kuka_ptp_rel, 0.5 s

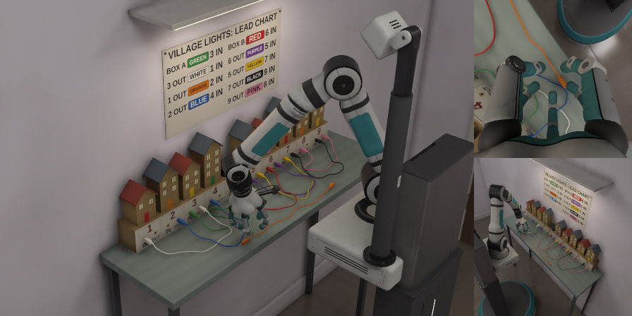R joints -40 18 123 -18 52 -34, 390 200 926, 0 -31 -95, 6 95 -31, 51, tips 0 -34 146, 32 -10 147, 20 27 147, -20 27 146, -32 -10 146. Torso joints 667. Base. Camera -800 1597 2229, 58 -64 -50, -74 -67 1

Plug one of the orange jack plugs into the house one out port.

PTP_REL {A1 -1.54, A2 1.18, A3 -1.03, A4 -0.43, A5 1.17, A6 -0.38}
GRIP(51.3)
